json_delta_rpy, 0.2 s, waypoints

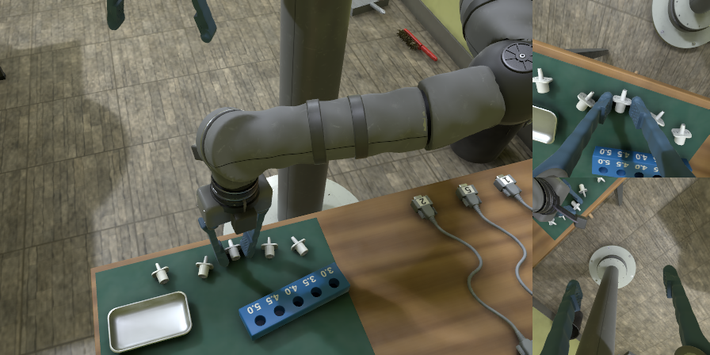R 400 -115 310, 0 0 -100, 14 -99 0, 124. L 548 43 17, 5 -5 -100, -71 70 -7, 27. Camera 892 239 694, -58 -23 -78, -36 93 -1

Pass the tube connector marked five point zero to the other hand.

{"right": {"position": {"x": 7.3, "y": 8.1, "z": -7.0}, "rotation": {"roll": 1.0, "pitch": -1.2, "yaw": -1.5}, "grip": 0.68}, "left": {"position": {"x": -0.4, "y": 0.9, "z": 17.0}, "rotation": {"roll": 0.0, "pitch": -0.1, "yaw": 0.0}, "grip": 0.19}}
